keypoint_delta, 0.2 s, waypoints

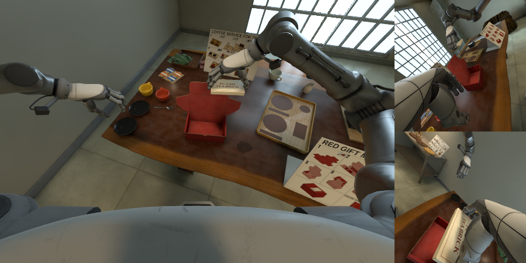R 121 384 454, 1 100 6, -99 0 13, 104, tips 8 -19 128, 25 123 130, 7 121 133, -11 121 128. L -328 431 368, 16 99 7, -89 17 -42, 49, tips 13 -18 134, 25 -83 136, 7 -83 135, -12 -84 131. Base. Head 0 57. Camera 754, 0 84 54, 100 0 0

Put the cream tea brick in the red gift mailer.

R495509500500499500500500501t501533506i500486505m500489501r501486504 L501500500501499502493502499t500500500i500500500r500500500 B500500500 E501500
